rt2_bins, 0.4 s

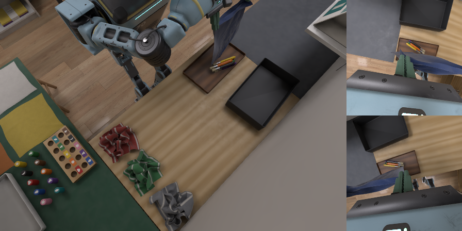R 409 121 356, 31 1 -95, -5 -100 -3, 2. L 405 340 354, 31 0 -95, -1 -100 0, 3. Base. Camera 721 -421 1004, -23 23 -94, 70 71 0

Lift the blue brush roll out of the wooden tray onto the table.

0 147 121 156 129 93 128 255 147 121 156 126 93 129 246 128 128 128
